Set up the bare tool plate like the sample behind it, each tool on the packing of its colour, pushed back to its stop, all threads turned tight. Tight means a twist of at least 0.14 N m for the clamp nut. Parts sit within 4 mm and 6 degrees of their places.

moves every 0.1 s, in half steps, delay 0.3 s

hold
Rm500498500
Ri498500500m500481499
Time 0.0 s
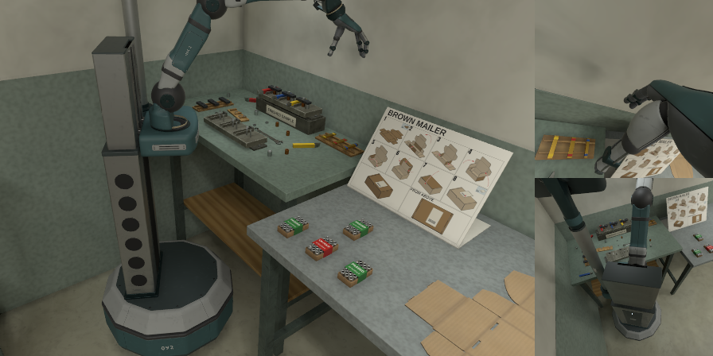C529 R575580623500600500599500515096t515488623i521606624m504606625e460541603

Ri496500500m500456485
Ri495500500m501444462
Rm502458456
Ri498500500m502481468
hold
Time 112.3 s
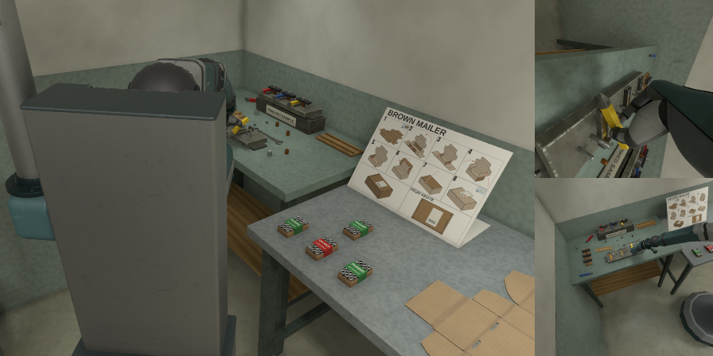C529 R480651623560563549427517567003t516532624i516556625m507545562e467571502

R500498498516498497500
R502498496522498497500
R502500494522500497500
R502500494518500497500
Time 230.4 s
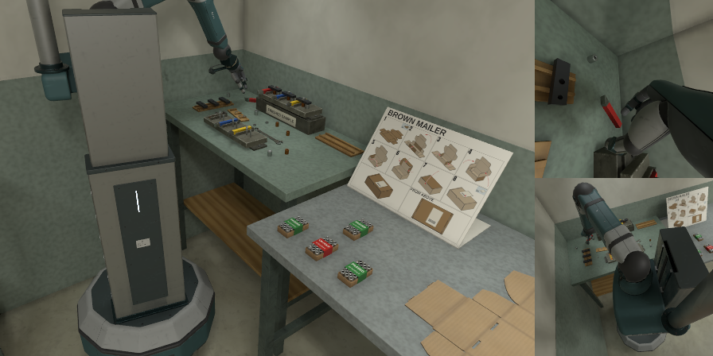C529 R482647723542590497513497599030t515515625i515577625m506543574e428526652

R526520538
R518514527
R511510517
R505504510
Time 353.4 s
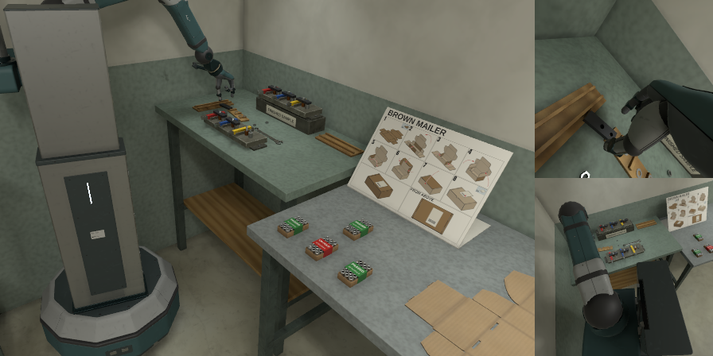C529 R461653708506600499572497570034t515513625i515581626m506543574e401529651

R498506504
hold
hold
R502508500t500505500i500498500
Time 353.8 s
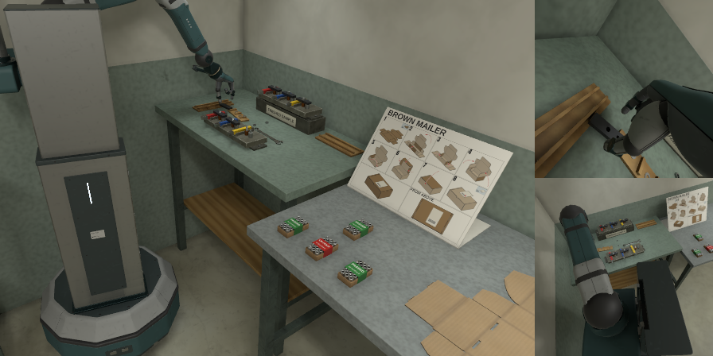C529 R461656709505600500572496569034t515513625i515581626m506543574e401532653

R502518500t500515500i500488500
R500528500
R500532500500500502500t500512500i500487500
R500526500t500512500i500487500
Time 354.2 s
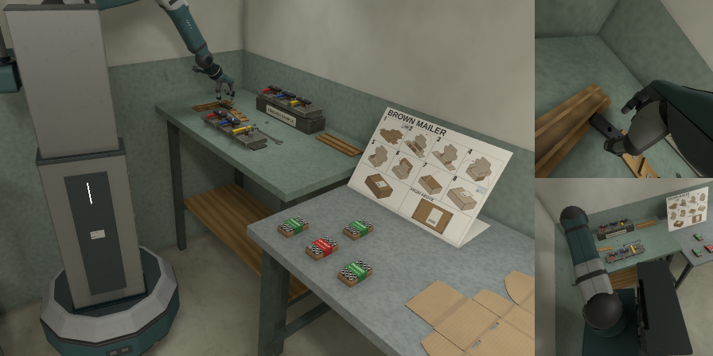C529 R461657710505600500572496569032t515515625i515580626m506543574e401533653

R500518498500500500500t500501499i500497499
Rt500505498i500495498m500500499
Rt501506497i501495497m500500497
Rt501509498i501491498
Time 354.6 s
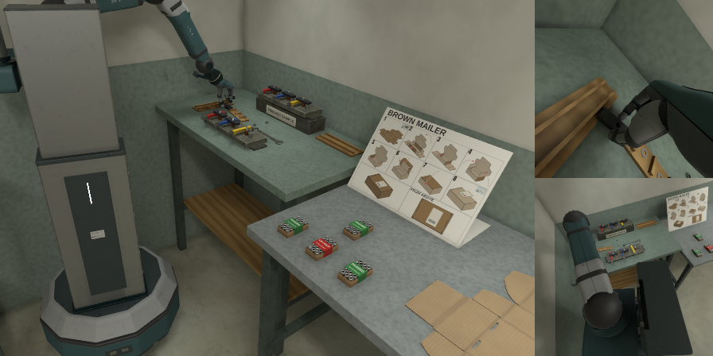C529 R461663709504600500572497569009t515530625i515564626m506543574e402538654

Rt500510498i501491498m500500497
Ri501490498m500500497
Rt501511497i502489497m500500497
Rt501513496i502488496m500500497
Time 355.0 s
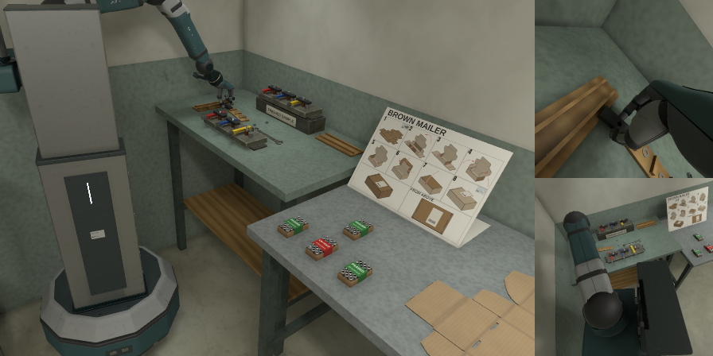C529 R461664709505600500572497569008t516531624i516564625m506543571e403539654

Rt501514496i502487496m500500497
Rt502515495i502486495m500500497
hold
Rm500500497
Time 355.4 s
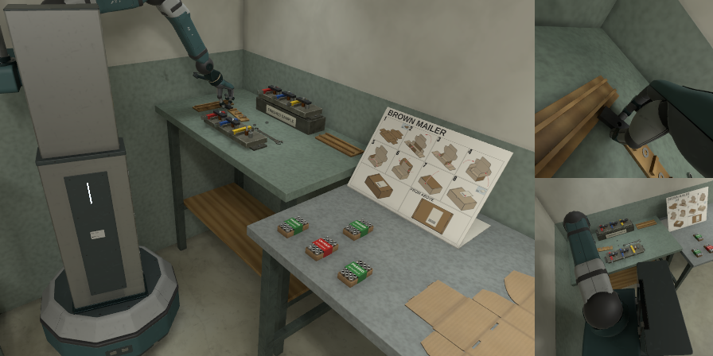C529 R461664709505600500572497569007t515531624i516563625m506544568e403539654

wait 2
R500490500m500501499
R500478496
R503466480500502500500
R508458460498504498500
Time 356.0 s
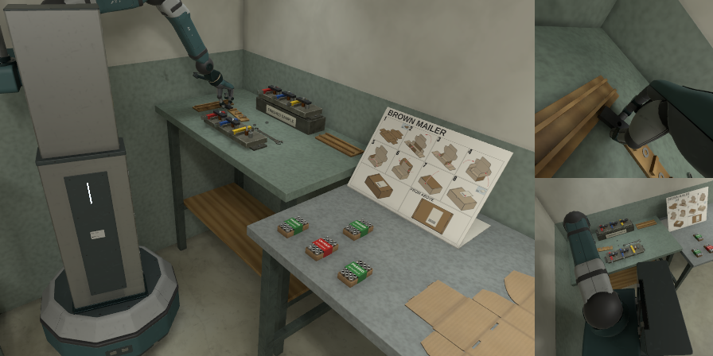C529 R461663709505600500572497569007t516532624i516563625m506544563e403539654

R514456439498506498500
R517458423496508498500
R519458417496508498500
R519458417496508498500
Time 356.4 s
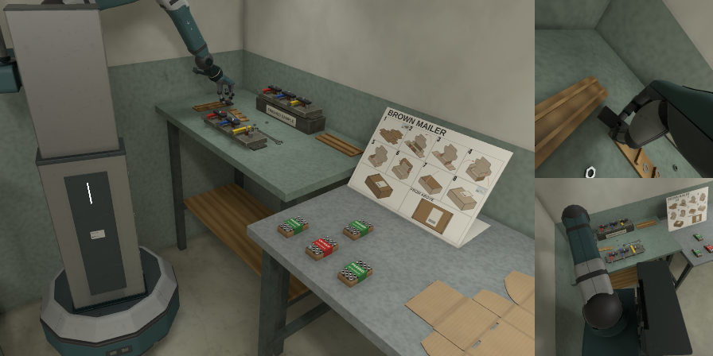C529 R462656704506600499573496568007t516532624i516563625m506545563e403533651

R519462421496508498500
R518468431496508498500
R516476443498506500500
R511480455498506500500
